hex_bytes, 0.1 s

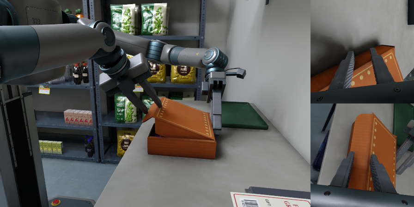R -11 195 640, 46 73 51, 88 -46 -14, 36. L 185 265 634, -10 73 -67, -12 -68 -72, 36. Base. Camera 1166, 0 28 96, 100 0 0

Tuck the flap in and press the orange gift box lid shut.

7F082B825800800800B7F800800800800800800B7F800800800
